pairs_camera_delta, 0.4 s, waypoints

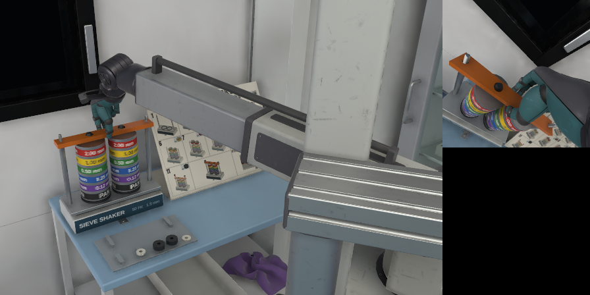R -316 -45 1328, 2 87 48, -55 -39 74, 28, tips 15 24 122, 24 67 123, 6 67 123, -8 28 64, -17 31 56. Base. Camera 814, 2 -89 -45

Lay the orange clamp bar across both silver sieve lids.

position x=+1 y=+5 z=+2 grip=-15 thumb thumb_x=+1 thumb_y=+8 thumb_z=-2 index index_x=-1 index_y=-4 index_z=-1 middle middle_x=+1 middle_y=-3 middle_z=-1 ring ring_x=+0 ring_y=+0 ring_z=+0 little little_x=+0 little_y=+0 little_z=+1 | base forward=+0 left=+0 turn_left=+0.0
